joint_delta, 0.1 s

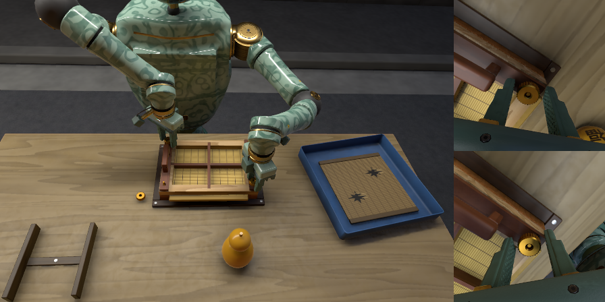R joints 142 4 -129 117 141 -55 137, 361 -23 77, 0 0 -100, -65 -76 0, 38. L joints 78 38 -56 92 131 -144 -147, 529 240 78, 0 0 -100, 94 34 0, 38. Torso joints 321. Base. Camera 1026 94 800, -65 7 -76, 5 100 5

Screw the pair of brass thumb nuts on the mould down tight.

R504501499506495510509505 L496500505502501501488505 B500500500
